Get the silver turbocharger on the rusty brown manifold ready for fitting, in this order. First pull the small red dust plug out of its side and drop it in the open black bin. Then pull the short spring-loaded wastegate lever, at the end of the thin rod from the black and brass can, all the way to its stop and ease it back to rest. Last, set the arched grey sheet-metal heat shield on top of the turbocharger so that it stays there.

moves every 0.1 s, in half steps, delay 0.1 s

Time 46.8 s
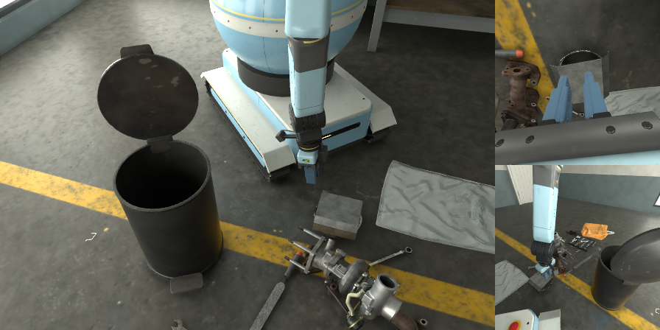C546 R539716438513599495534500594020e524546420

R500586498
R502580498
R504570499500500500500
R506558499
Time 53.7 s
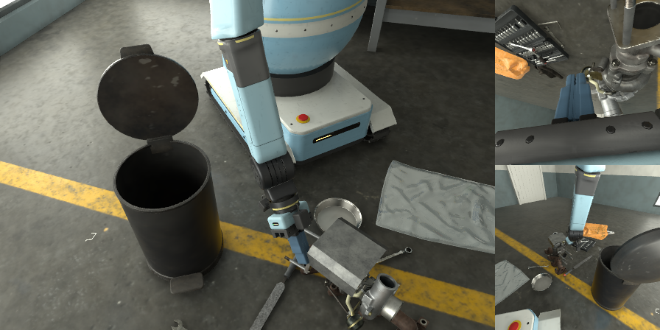C546 R524702360530576442568526569001e491555435

R500536500497500495500
R504520501
hold
hold
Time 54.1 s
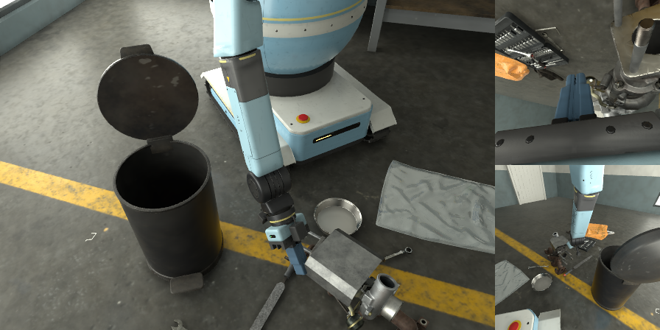C546 R524711359532574440569525568001e493567440

hold
hold
R502496502498500498500
R502502500499500496500
R502512500497500493500
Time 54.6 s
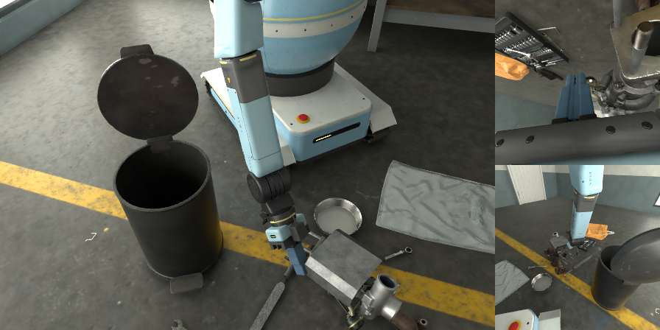C546 R524711359532573440569525568001e493567441

R502518498495500493500
R502520498495500495500
R502518500497500495500
R502514502
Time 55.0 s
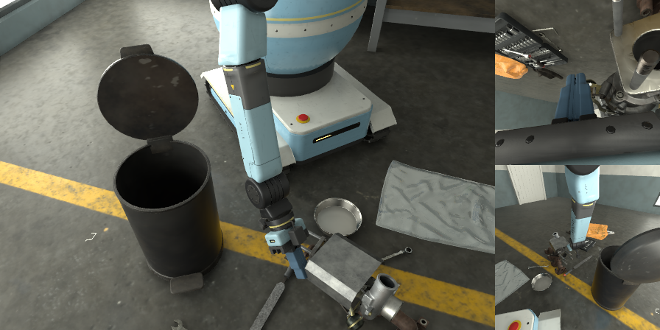C546 R525716359535570438570525567001e497574443

R500510500
R500510500
hold
R500500500
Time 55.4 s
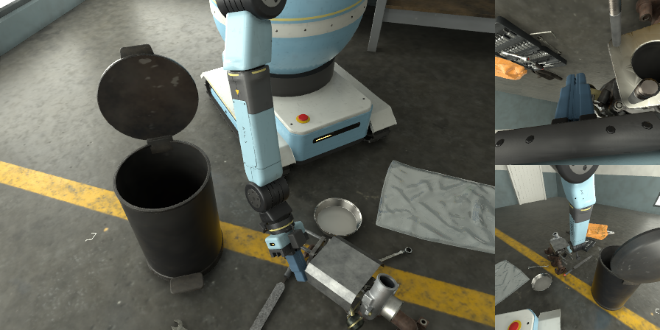C546 R525718359535570438570524567001e499577443

hold
hold
hold
R500498500500500502512
hold
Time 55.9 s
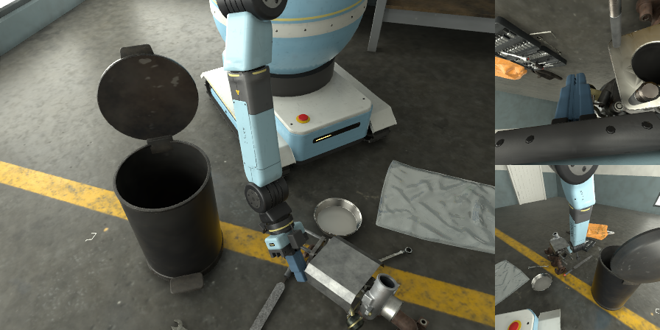C546 R525718359536570438570524567001e499577444

hold
hold
hold
hold
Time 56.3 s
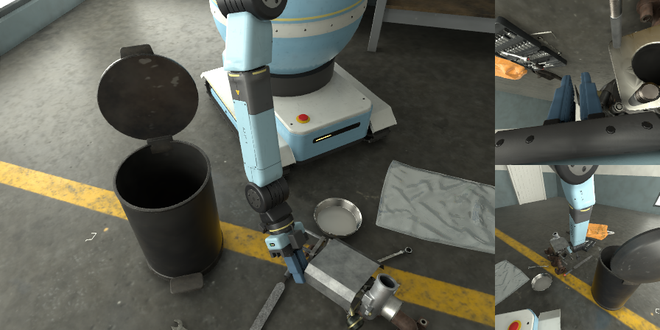C546 R525719359535570438570525567013e499577444

hold
R494484513e471488508
R486470524500500500503
R479456531
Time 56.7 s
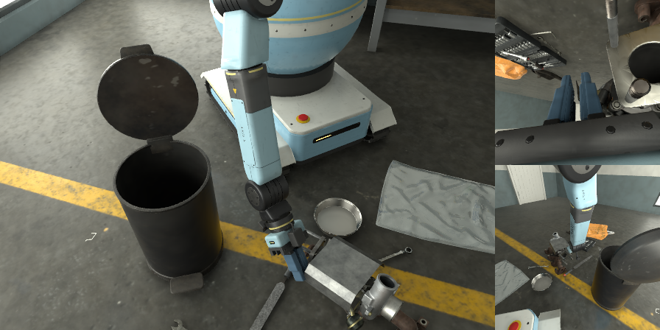C546 R524717361535570438570525567013e497576444

R481450532500500500516
R483432530
R486414528500500498521
R486406526
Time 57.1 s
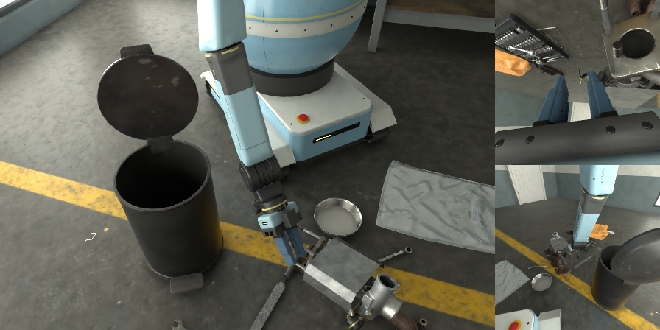C546 R520705367535570437570525567033e484565445

R489410523500500500513
R492428515e468430497
R494450511e475454502
R497474506e488478502
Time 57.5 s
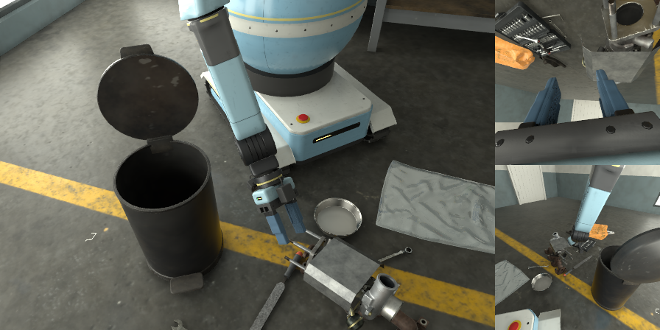C546 R518689371534570437570525566051e474546444

Re498494500
hold
hold
hold
